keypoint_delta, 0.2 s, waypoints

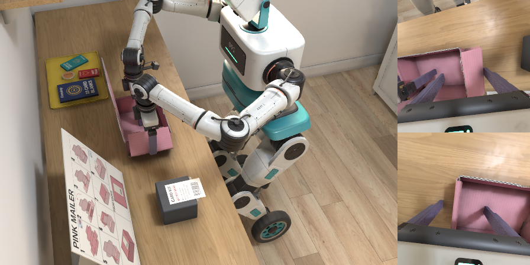R -227 1184 1268, 0 100 -1, 28 -1 -96, 127. L -163 1115 1066, -4 99 14, 28 15 -95, 121. Base. Camera 1199, 1 72 70, 100 -1 0

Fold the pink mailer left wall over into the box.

R502512496496494516497508507 L499503500496501511500496501 B500500500
